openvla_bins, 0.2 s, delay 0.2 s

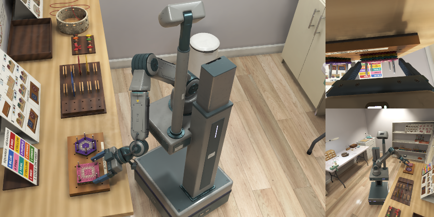R -293 266 1687, -87 45 21, 20 70 -69, 110. Base. Camera 1458, 4 -70 -71

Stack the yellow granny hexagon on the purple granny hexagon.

126 98 122 126 130 130 254 128 128 128
